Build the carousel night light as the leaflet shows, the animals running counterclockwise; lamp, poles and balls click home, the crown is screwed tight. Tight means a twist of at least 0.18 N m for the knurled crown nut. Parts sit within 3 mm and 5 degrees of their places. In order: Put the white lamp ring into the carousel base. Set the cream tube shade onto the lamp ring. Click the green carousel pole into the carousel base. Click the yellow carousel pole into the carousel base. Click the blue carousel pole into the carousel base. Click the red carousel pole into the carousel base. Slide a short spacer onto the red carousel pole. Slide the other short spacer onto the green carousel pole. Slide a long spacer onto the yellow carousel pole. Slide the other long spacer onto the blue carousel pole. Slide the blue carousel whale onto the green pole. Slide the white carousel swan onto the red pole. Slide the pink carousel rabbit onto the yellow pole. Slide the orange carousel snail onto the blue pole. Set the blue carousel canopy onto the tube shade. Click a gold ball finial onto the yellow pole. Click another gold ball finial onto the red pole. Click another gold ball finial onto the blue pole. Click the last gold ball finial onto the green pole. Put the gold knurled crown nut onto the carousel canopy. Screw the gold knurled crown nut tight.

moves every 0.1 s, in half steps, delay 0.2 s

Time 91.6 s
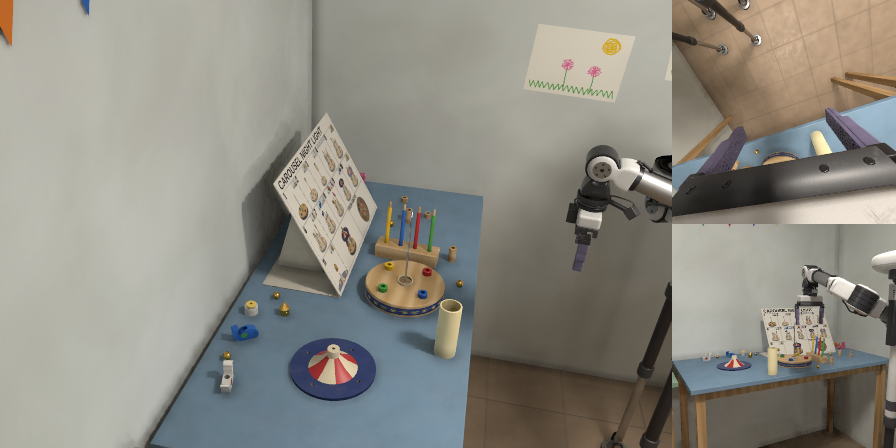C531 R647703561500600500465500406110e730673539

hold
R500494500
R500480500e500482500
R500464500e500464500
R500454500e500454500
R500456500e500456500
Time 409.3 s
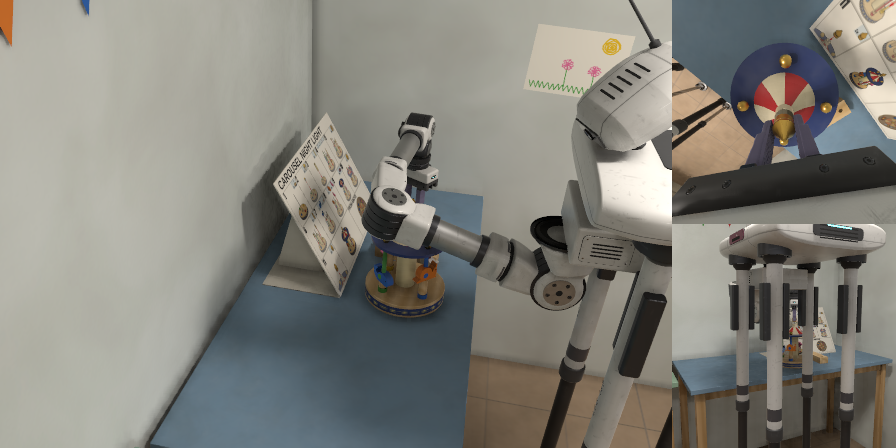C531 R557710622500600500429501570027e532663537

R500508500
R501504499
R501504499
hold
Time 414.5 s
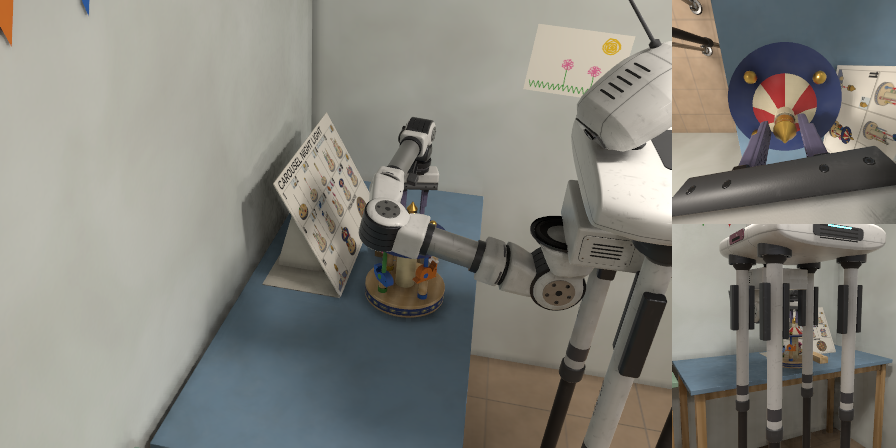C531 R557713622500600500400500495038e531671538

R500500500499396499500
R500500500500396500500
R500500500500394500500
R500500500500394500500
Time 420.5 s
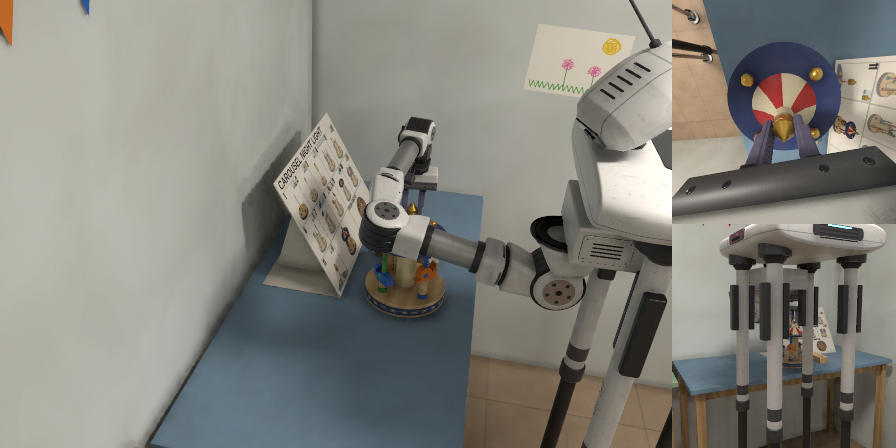C531 R557713622500600500401500512027e531672538

hold
R500500500500500500511
hold
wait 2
R500500500500488500500
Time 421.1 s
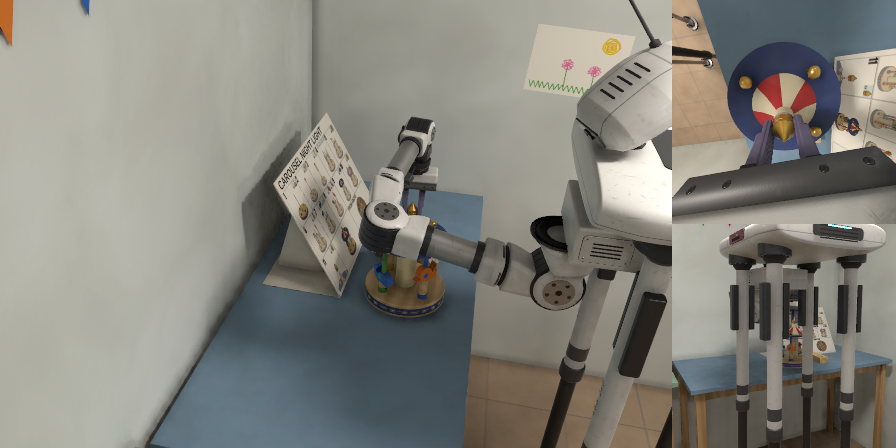C531 R557713622500600500401500515027e531672539

R500500500500466500500
R500500500500440500500
R500500500500416500500
R500500500500400500500
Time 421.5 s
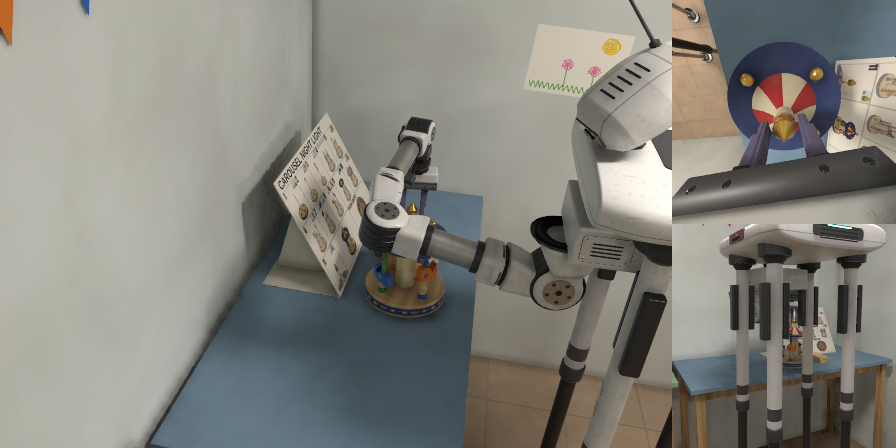C531 R557713622500600500400500503038e531672538

R500500500499394499500
R500500500500394497500
R500498500500394500500
R499500499500394500500
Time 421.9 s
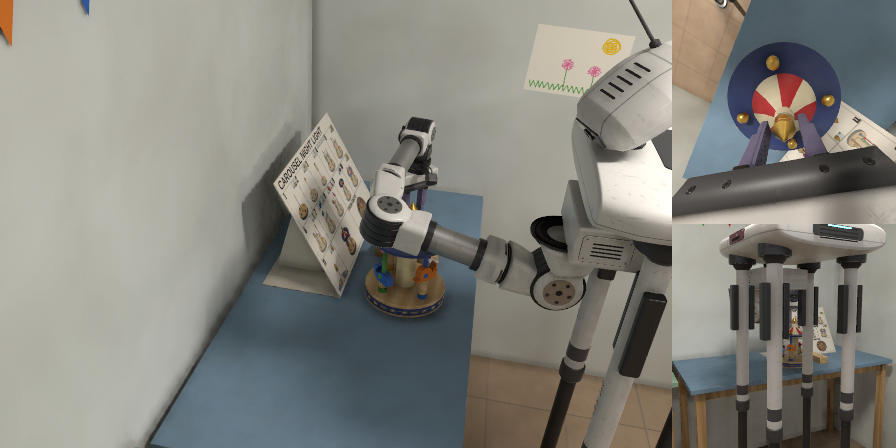C531 R557713622499600500415499447038e531668538

R500500500500394500500
R500500500500394500500
R500500500499394499500
R500500500499394499500
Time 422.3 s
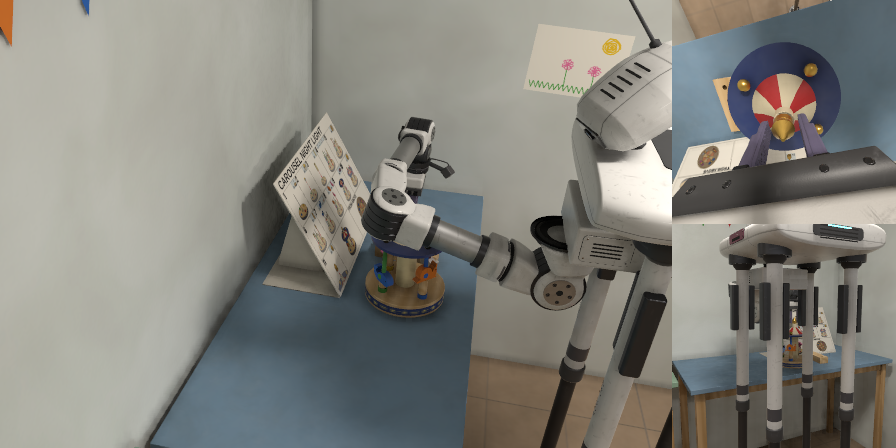C531 R557713622500600500478500402038e532663536

R500500500500394500500
R500500500500396500500e500498497
R501500499500396500500e499504499
R500500500500394500500e500502500
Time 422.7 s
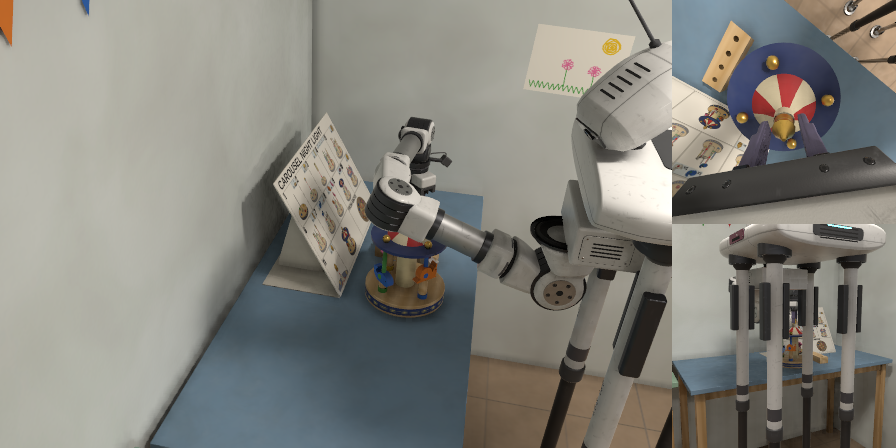C531 R557713622500600500562500421038e534656535

R500498500500394500500e499504501
R500500500500394500500
R500500500500394500500e499504501
R500500500499394499500e499506501
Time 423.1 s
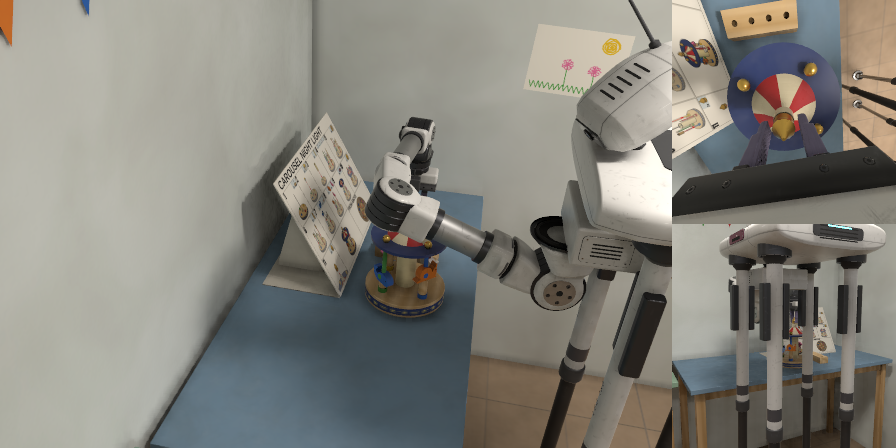C531 R557713622500600500599500487038e534658535

R500502500499394499500e501496499
R500500500500394500500e499504501
R500498500500394500500
R500500500500394500500e504488499
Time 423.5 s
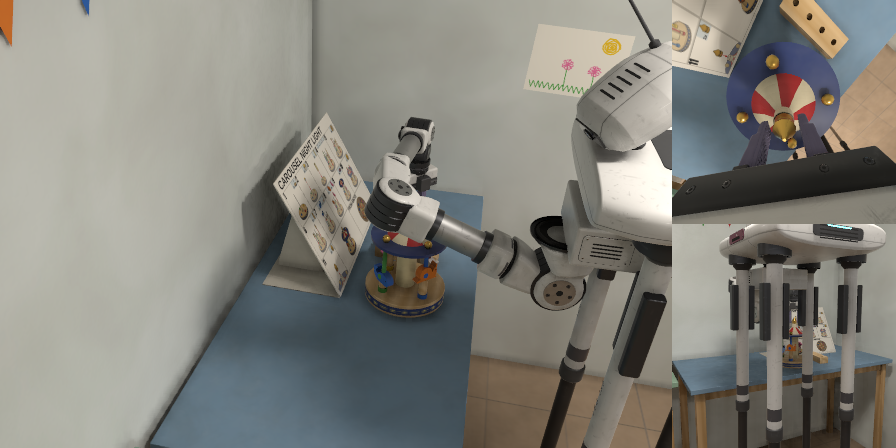C531 R557713622500600500579500561038e534657535

R500500500499394501500e499504501
R500500500499406499500
R499500501499428499500
R500500500500454500461
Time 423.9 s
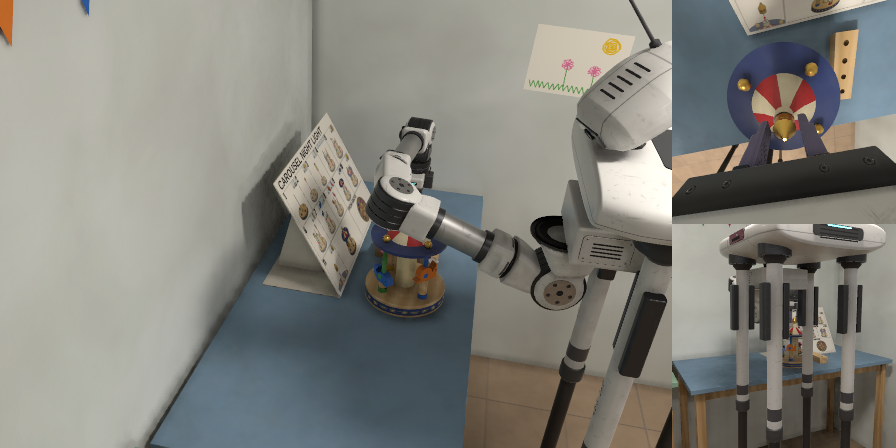C531 R557713622500600500512500599038e534657535

R501500499500480500500
R500500500
R499500501500500500500
hold
